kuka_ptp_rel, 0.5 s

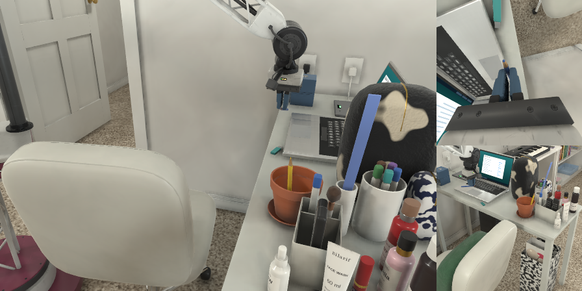R joints -59 36 16 73 6 54 106, 539 902 123, -5 7 -100, -77 -64 0, 7. Camera 1277 254 468, -77 44 -45, 49 87 1

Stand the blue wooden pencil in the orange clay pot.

PTP_REL {A1 2.92, A2 -1.78, A3 -1.04, A4 0.31, A5 -19.27, A6 8.16, A7 10.83}
GRIP(0.0)
